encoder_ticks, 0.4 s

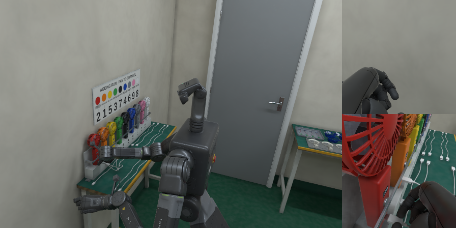R joints 45 2 -42 65 -17 -98 128, 608 -148 91, 48 1 -88, 3 -100 1, 2, tips 19 34 107, 18 57 108, 7 45 63, -10 43 56, -22 41 51. L joints -9 40 -19 130 -22 -56 103, 438 249 163, 67 -33 -67, -66 -67 -34, 12, tips 17 -28 107, 17 -66 108, 7 -44 74, -10 -40 66, -22 -40 59. Torso joints 351. Base. Camera -197 1015 1023, 27 -88 -38, -94 -32 7
2554,2070,1567,2788,1855,932,3505,2,19,34,107,18,57,108,7,45,63,-10,43,56,-22,41,51,1950,2499,1834,3531,1798,1410,3225,12,17,-28,107,17,-66,108,7,-44,74,-10,-40,66,-22,-40,59,351,0,0,2048

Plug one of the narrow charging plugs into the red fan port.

2559,2067,1568,2779,1855,936,3505,0,19,46,100,21,46,102,7,45,63,-10,43,57,-21,42,52,1951,2499,1834,3530,1798,1410,3225,12,17,-28,107,17,-66,108,7,-44,74,-10,-40,66,-21,-39,58,351,0,0,2048
